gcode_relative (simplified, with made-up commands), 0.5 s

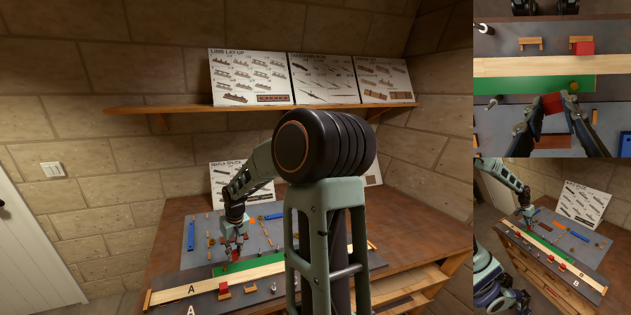R 425 24 104, 1 0 -100, -23 97 0, 29. Base. Camera 10 114 691, 90 -21 -39, -23 -97 0

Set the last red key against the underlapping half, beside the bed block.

G91 G1 X-78.3 Y-34.6 Z-4.2 A-0.3 B0.4 C-11.9 S17.8
